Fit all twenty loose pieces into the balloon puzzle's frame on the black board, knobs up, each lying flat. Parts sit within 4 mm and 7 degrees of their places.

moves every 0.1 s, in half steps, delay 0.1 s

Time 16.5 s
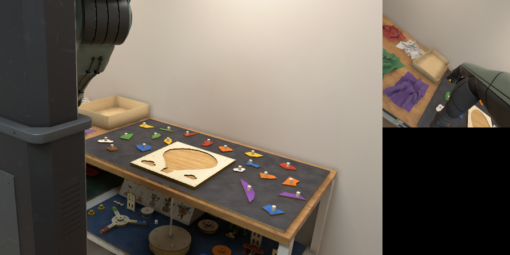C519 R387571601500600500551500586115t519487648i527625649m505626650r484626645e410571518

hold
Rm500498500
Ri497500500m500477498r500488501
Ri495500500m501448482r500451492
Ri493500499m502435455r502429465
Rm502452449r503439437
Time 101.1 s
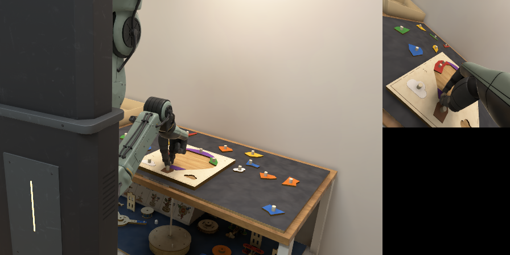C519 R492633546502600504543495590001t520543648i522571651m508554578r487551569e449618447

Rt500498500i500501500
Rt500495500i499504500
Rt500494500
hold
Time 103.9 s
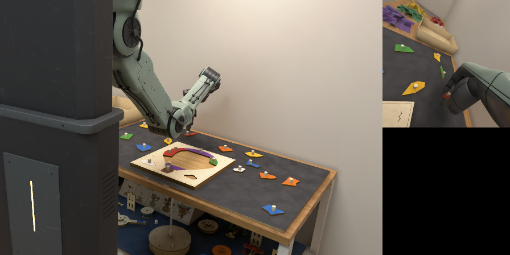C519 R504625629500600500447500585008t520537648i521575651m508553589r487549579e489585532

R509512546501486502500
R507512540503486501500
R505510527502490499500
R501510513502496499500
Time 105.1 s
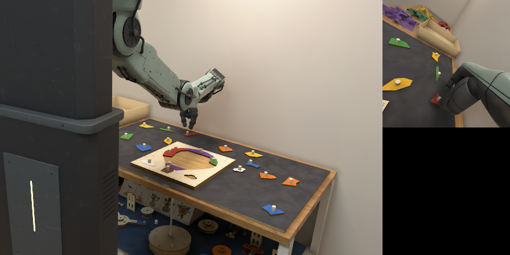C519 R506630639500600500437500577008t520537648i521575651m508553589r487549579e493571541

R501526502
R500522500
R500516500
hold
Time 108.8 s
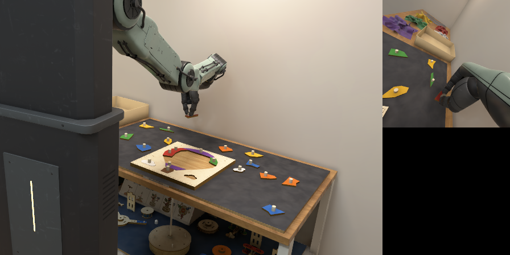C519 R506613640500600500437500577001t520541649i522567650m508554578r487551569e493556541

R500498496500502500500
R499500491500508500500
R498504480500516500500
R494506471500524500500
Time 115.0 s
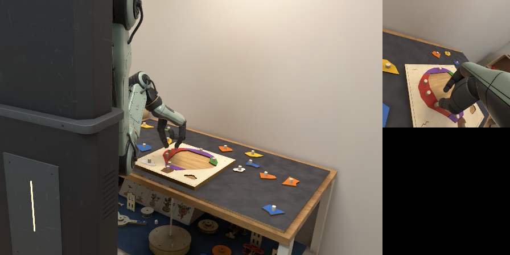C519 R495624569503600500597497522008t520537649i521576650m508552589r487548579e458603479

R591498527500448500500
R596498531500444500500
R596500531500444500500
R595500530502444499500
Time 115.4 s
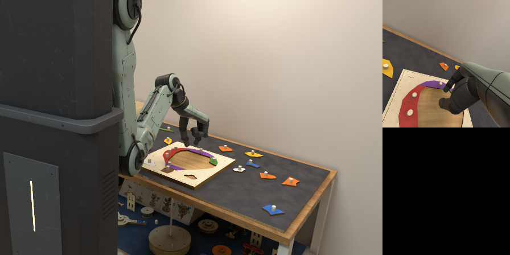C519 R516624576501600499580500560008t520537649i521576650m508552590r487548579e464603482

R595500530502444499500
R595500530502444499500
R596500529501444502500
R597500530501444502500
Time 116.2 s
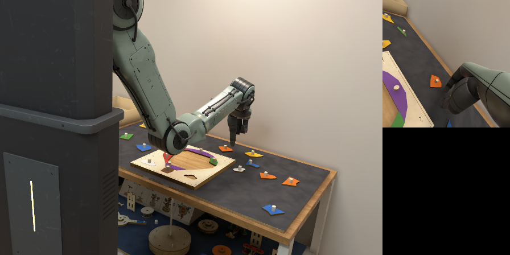C519 R555624589501600499511501599008t520537649i521576650m508552590r487548579e497588501

R555504518503466501500
R550506517503470501500
R549506515500472500500
R545508513500476500500
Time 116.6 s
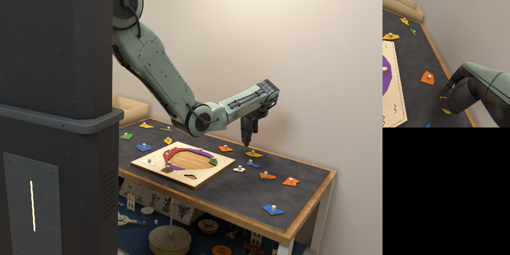C519 R567626593500600499487501599008t520537649i521576650m508552590r487548579e511576508

R538512512502478499500
R528512509502482499500
R517508506
R507504503500498500500
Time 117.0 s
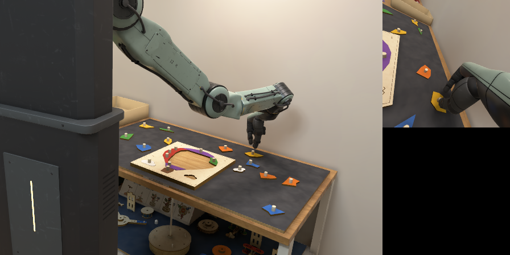C519 R574628595500600500474500597008t520537649i521576650m508552590r487548579e520565513

R500502500
hold
hold
hold
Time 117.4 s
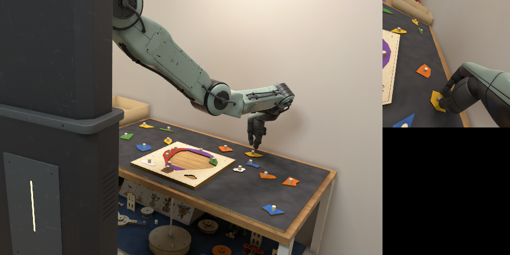C519 R574629595500600500474500597008t520537649i521576650m508552590r487548579e520564513

hold
R500510500
R500520500
R500526500
R500526500
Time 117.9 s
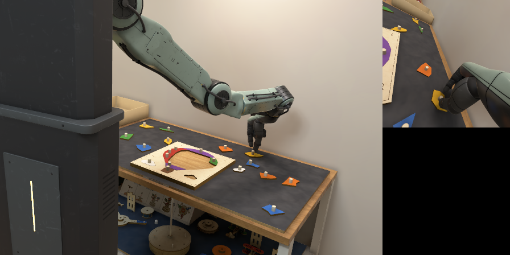C519 R574632595500600500474500597008t520537649i521576650m508552590r487548579e520563514

R500522500
R500516500
hold
hold
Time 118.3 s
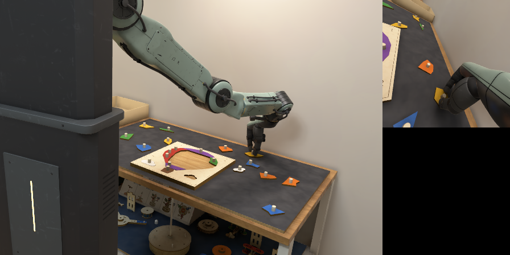C519 R574636595500600500474500597008t520537649i521576650m508552590r487548579e521562514

Rt500501500
Rt500504500i500497500
hold
Rt500504500i500497500
Rt500503500i501496500
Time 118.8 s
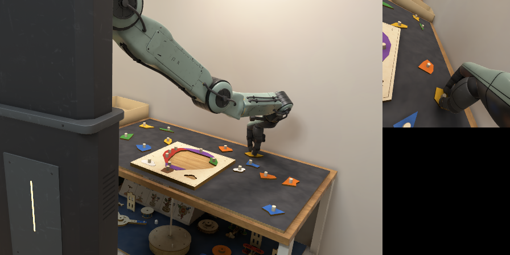C519 R574636595500600500474500597004t520540649i521573650m508552590r487548579e521563514

Rt500501500i500499500
Rt500504499i500496499m500500498r500500498
Rt500501500i500499500m499500500r500500501
Rt500502500i500498500r499500500
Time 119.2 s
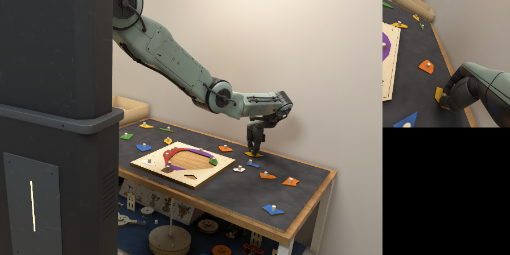C519 R574636595500600500474500597000t520542648i521571650m508552589r487548579e521563514

Rt501505499i501495499m500500497r500500498
Rr500500496
R500494500t500507498i501494498m500500496
R500484500t500506498m500500496r500500497
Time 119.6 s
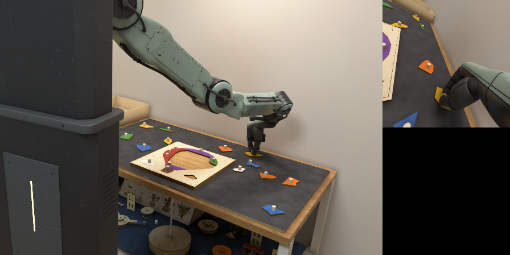C519 R574636595500600500474500597000t520543649i522570650m508552586r487548576e521563514

R500472500m500500496r500500497
R500466500m500500496r500500497
R500472500m500500496r500501497
R500482500
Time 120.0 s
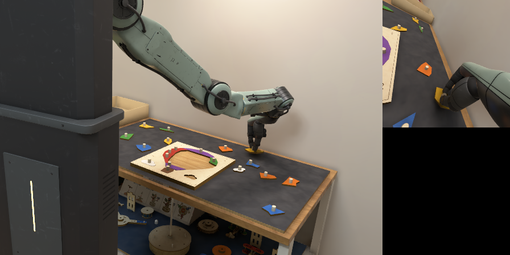C519 R574630595500600500474500597000t519543648i522570650m508553582r487548573e520564513

R500492500500498500500m500501497r500501497
hold
hold
Rt501506499r500501499
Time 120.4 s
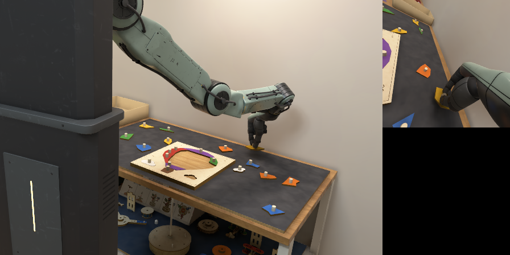C519 R574628595500600500473500596000t519543648i522570650m508554578r487550570e520564513

R500492500e500492500
R500478500e500480500
R500464500e500468500
R500454500e499464498
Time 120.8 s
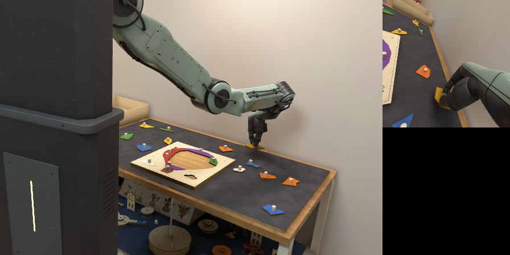C519 R574625595500600500473500596000t520543649i522570650m508554578r487551569e520560513

R500454500e499464498
R500460500e500464500
R498466501e500464500
R498464501e500464500
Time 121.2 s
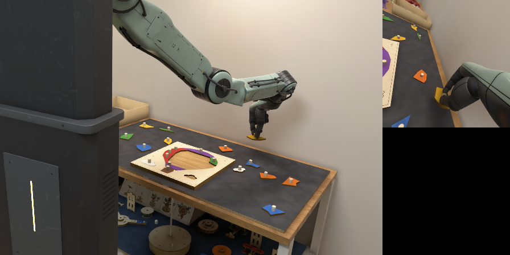C519 R574615595500600500473500596000t520543649i522570650m508554578r487551569e520552513

R499464498e500464500
R499464498e500462500
R500462500e500460500
R500460500e500460500
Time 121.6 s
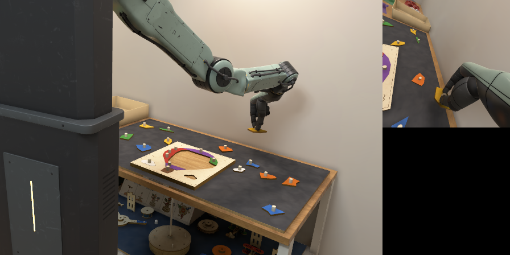C519 R574607595500600500473500596000t520543649i522570650m508554578r487551569e520544513

R500460500e500460500
R500464500e500460500
R500474500e500460500
R500488500e500476500
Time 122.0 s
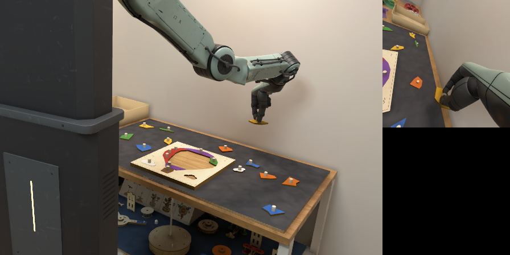C519 R574599595500600500473500596000t520543649i522570650m508554578r487551569e520535513

hold
hold
hold
hold
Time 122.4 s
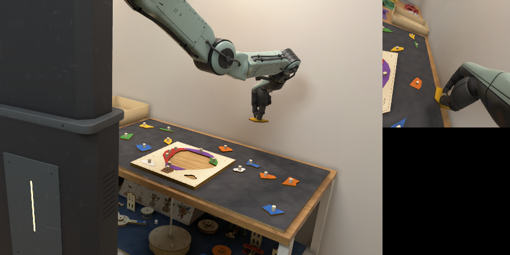C519 R574598595500600500473500596000t520543649i522570650m508554578r487551569e520534513

R497500499500504500500
R493502500500508500500
R482506497500520500500
R471512494500532500500
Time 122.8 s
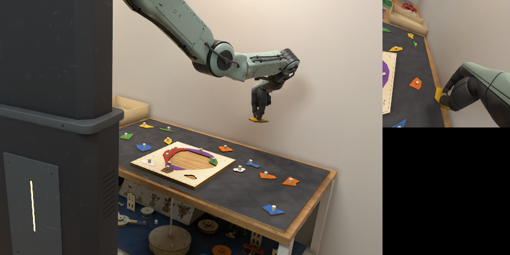C519 R573599595500600500478500598000t520543649i522570650m508554578r487551569e516539511

R463516492500542500500
R457516491500548500500
R453518491500552500500
R450520490500556500500
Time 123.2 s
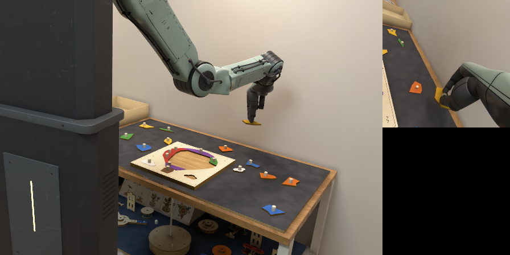C519 R564602593500600500511500599000t520543649i522570650m508554578r487551569e501555504

R450522490499558498500
R451522492499556498500
R451520492500556500500
R453520491500554500500
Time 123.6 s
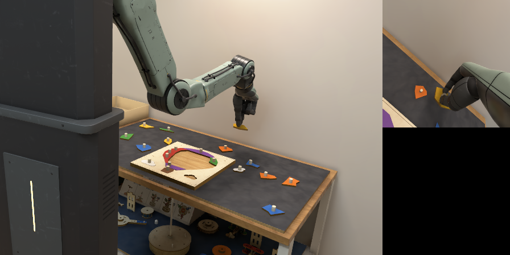C519 R554606591500600501553500585000t520543649i522570650m508554578r487551569e485564497

R453520491497554499500t502506498
R453520491497556499500
R450520490499556498500
R450522490500556500500
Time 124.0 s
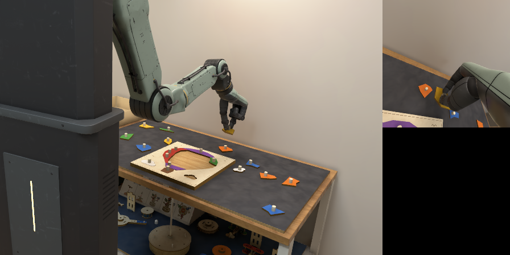C519 R543611588500600501583500555000t520543648i522570650m508554578r487551569e475568495

R450522490498556501500
R451522492498558501500
R448522491498562501500
R445524491497564502500
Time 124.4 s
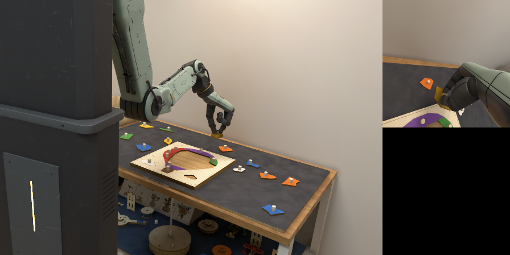C519 R532615586500600502599499514000t520543648i522570650m508554578r487551569e470568498

R443524490497564502500
R443522490497564502500
R444524489497564502500
R445524491497562502500
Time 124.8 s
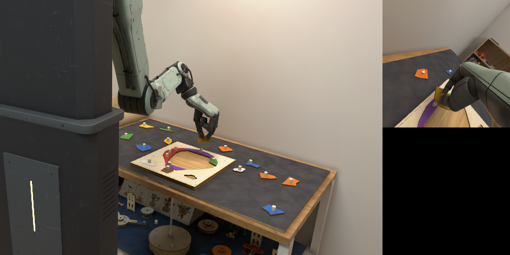C519 R520620583501600502594500466000t520543648i522570650m508554578r487551569e467564507

R447524492497560502500
R453522491497554502500
R463518492498542504500
R475514494499528503500
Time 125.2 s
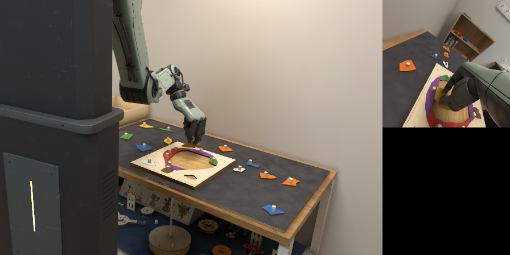C519 R509626581501600501571500430000t520543648i522570650m508554578r487551569e467559516

R487510498499516503500
R495510499497506502500
R498510501496502500500
R498514501496500498500
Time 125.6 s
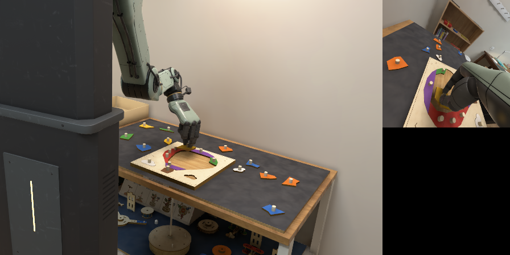C519 R507628580501600499563499423000t520543648i522570650m508554578r487551569e467557519

R500518500
R500518500
R500514500
R499512503
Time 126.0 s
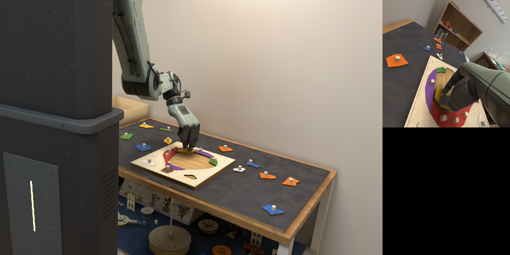C519 R507632580502600498563497423000t520543648i522570650m508554578r487551569e467556520

R498506508
R496502509
R496504505
hold
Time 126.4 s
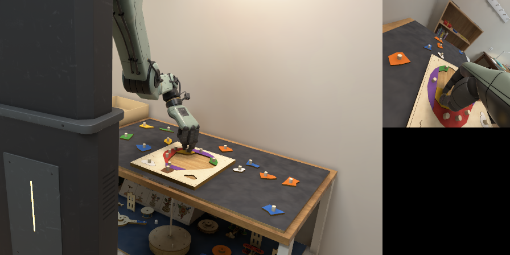C519 R506633582502600498563497423000t520544648i522570650m508554578r487551569e467555522

R500502500
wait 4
Rt500503499i500497499
Rt500501500i500499500
Rt500499500i500501500
hold
Rt500499500i500501500
Rt500498500i500501500
Rt500496500i499503500
Rt500495500i499503500
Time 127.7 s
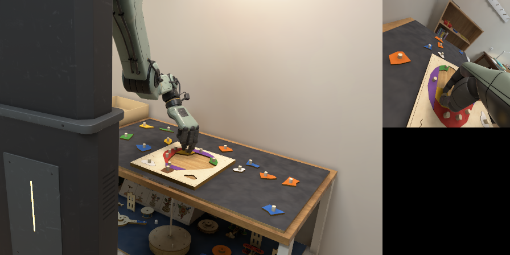C519 R506634582502600498563498423002t520542648i521573650m508554578r487551569e467555522

Rt501495500i500502500
R500500500
R500498500t500497501
R500490500t500498501
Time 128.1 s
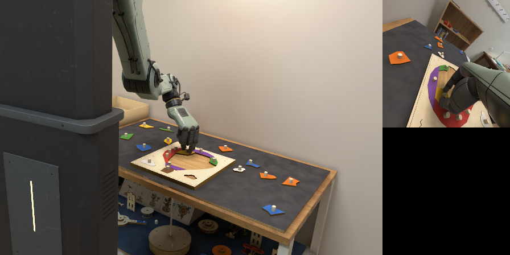C519 R506634582502600498563498423007t521538648i521575650m508554578r487551569e467555522

R500480500m500500502r500499503
R500472500t499500500r500499506
R498468504500496500500i499501500m500497506r500499507
R490468515500488500500m500499505r500499506
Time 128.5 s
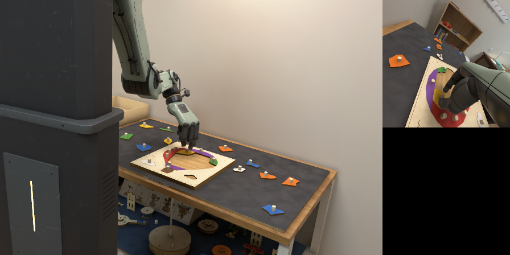C519 R506628582502600499564498424008t520537649i521575650m508553581r487549574e467556520

R481474530500478500500r500499505
R471484550498466501500m500500503
R460492566499454503500m500500503
R453498577501446502500
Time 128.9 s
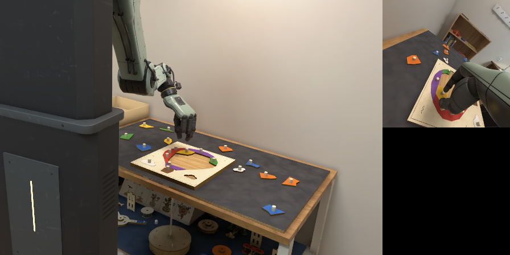C519 R499624592501600498582498442008t520537649i521576650m508552586r487548579e463555523

R452504580503444501500m500500503
R452508580503444501500m500500503
R458514570501448502500
R467516554502460503500m500501501
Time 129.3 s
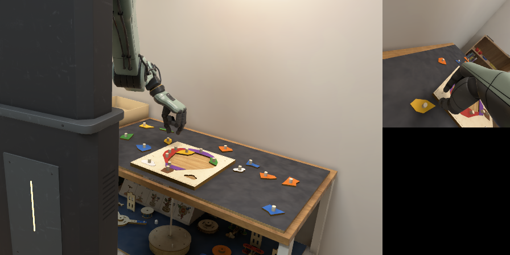C519 R489626609501600498598499480008t520537649i521576650m508552589r487548579e457552527

R478514537504474502500
R490512518503486501500
R495508508503494501500
hold
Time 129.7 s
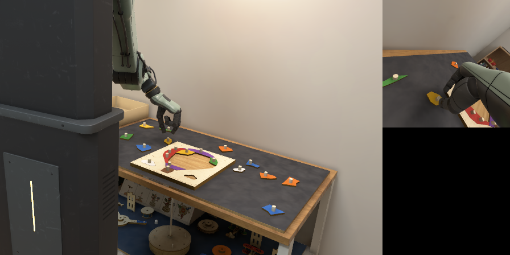C519 R486628614500600499600500493008t520537649i521576650m508552589r487548579e456550529

R500502500
hold
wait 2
R500510500
R500520500
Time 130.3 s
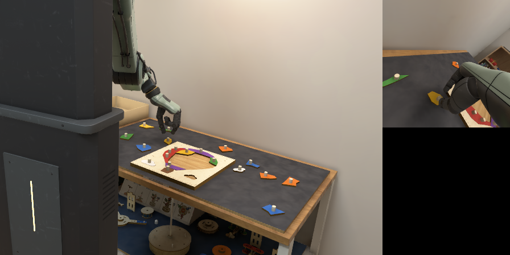C519 R486629614500600500600500493008t520537649i521576650m508552589r487548579e456550529

R500526500
R500526500
R500522500
R500516500
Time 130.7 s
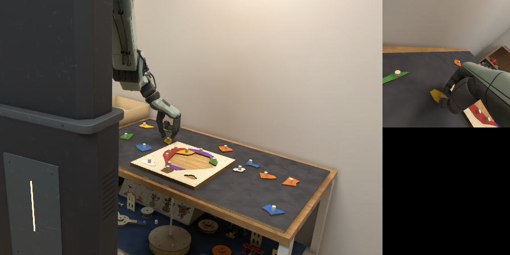C519 R486634614500600500600500493008t520537649i521576650m508552589r487548579e456548531

hold
hold
Rt500501500i500498500
Rt500505500i501495500
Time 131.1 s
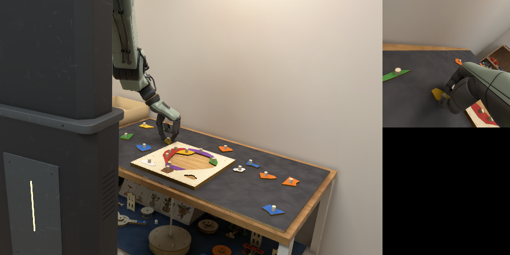C519 R486636614500600500600500493008t520537649i521576650m508552589r487548579e456548532

hold
Rt500504500i501495500
Rt500502499i500497499
Rt500506498i500494498m500500497r500500497
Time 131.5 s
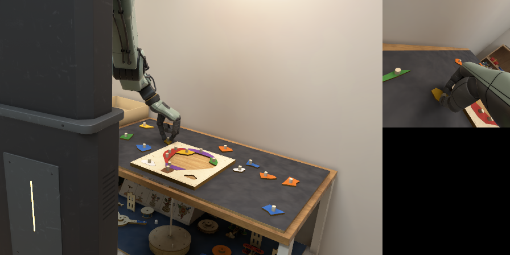C519 R486636614500600500600500493001t520541649i522571650m508552589r487548579e456548532

Rm500500496r500500496
R500492500
R500484500m500500496r500500497
R500474500m500500496r500500497
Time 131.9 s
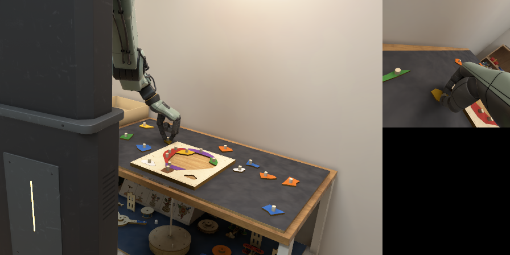C519 R486635614500600500600500493000t519542648i522570650m508553586r487548575e456549531

R500468500m500500496r500500497
R500474500t501504499m500500496r500501497
R500484500
R500492500m500501497r500501498
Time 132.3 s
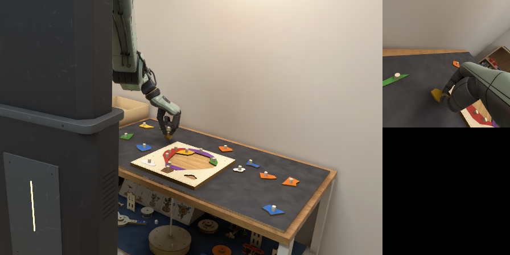C519 R486629614500600500600500493000t519542648i522570650m508553580r487549572e456551528

hold
Rr500501498
hold
hold
R501496497500496500500
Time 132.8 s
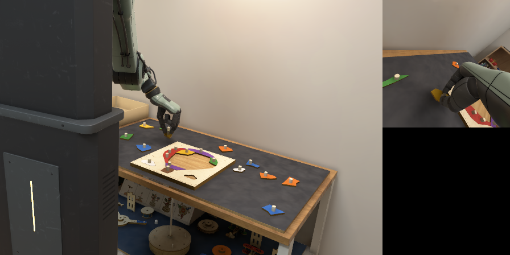C519 R486628614500600500600500493000t519542648i522570650m508554578r487550569e456551528

R501492495500492500500
R502490487500482500500
R503486482500468500500
R505486474500458500500
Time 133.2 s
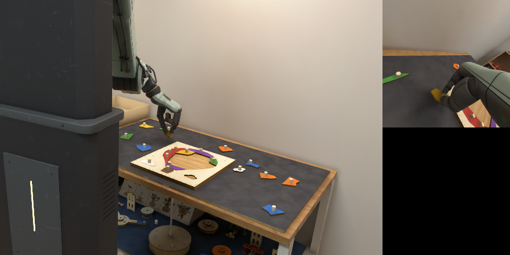C519 R486626612500600500600500508000t519542648i522570650m508554578r487550569e456557520

R507488468502452499500
R506492464502446499500
R505496462500442500500
R505500462500440500500
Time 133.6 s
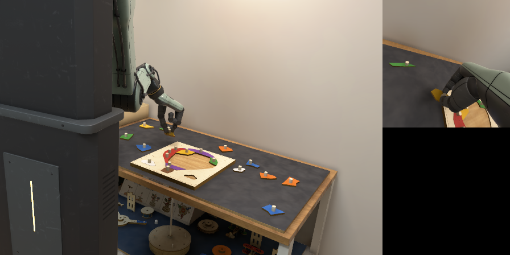C519 R487624605500600500589500547000t519542648i522570650m508554578r487550569e458567501

R507502461500438500500
R508500463501440502500
R506500464501442502500
R506500466500446500500
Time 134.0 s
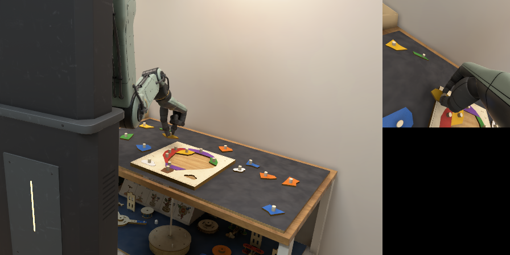C519 R489624596500600500558500581000t519542648i522570650m508554578r487550569e460572485

R507500468500448500500
R505500469501448502500
R504502467501450502500
R507502468500450500500
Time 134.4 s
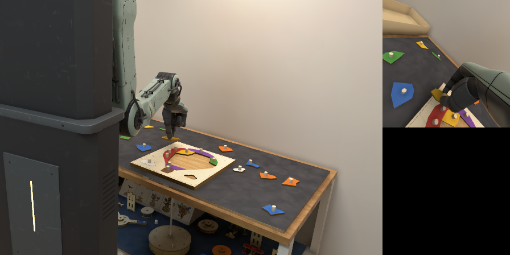C519 R490624589500600500522500597000t519542648i522570650m508554578r487550569e461574477

R506502466500448500500
R506500466498446501500
R507500465498442501500
R507500465498440501500
